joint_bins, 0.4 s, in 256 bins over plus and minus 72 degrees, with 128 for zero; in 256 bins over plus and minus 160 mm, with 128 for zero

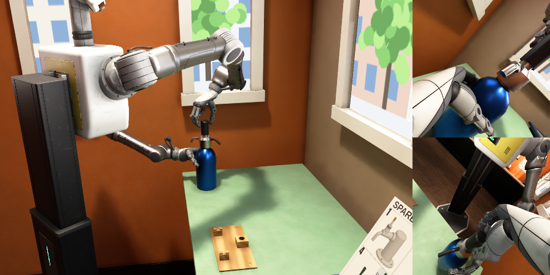R joints 98 24 -125 60 -18 78 44, 585 -6 1079, -1 0 -100, -94 33 1, 45, tips 14 20 134, 26 81 135, 7 81 135, -11 44 71. L joints 29 33 -71 82 47 18 79, 588 -4 895, -8 -98 -17, -100 8 0, 90, tips 9 5 134, 25 -100 136, 6 -101 136, -11 -102 131. Torso joints 883. Base. Camera -555 -1196 1564, 66 68 -32, 71 -70 -3

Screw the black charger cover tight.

128 128 128 128 128 128 128 78 129 134 128 128 122 128 128 121 128 128 128 128 128 128 128 128 128 128 128 184 128 128 128 128 128 128 128 128 128 128 128 128 128 128 128 128
